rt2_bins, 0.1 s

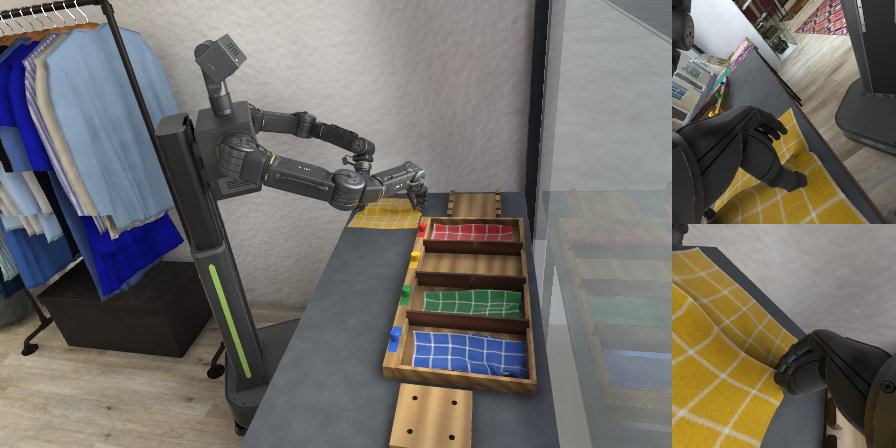R 622 -42 24, 0 0 -100, 45 89 0, 0, tips 13 37 102, 17 49 105, 3 51 104, -11 46 102, -24 48 92. L 445 56 42, -1 -1 -100, 46 89 -1, 58, tips 13 -4 105, 18 -74 105, 3 -75 105, -10 -75 103, -22 -73 92. Base. Camera 157 -1465 844, 11 86 -49, 97 -20 -15

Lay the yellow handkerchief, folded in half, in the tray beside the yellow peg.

0 128 128 130 128 128 128 255 128 128 128 128 128 128 128 128 128 128 128 128 128 128 128 129 128 128 128 128 128 71 128 128 128 128 128 128 128 128 128 128 128 128 128 128 128 128 128 128
